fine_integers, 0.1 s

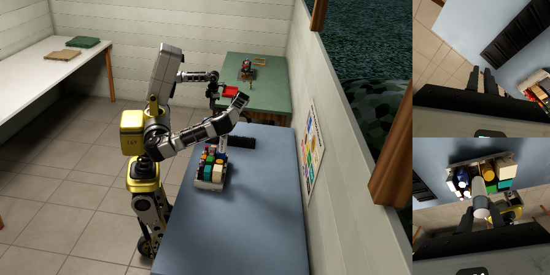R 391 32 276, -34 7 -94, -24 -97 1, 35. L 389 460 195, 0 0 -100, 25 -97 0, 13. Base. Camera 86 -1414 1189, 12 83 -54, 99 -12 5
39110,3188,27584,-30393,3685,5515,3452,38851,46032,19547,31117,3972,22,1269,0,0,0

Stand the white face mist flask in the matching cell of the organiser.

38958,4469,27784,-30266,4206,5496,2183,38851,45987,19576,31114,3972,25,1270,2,-1,2
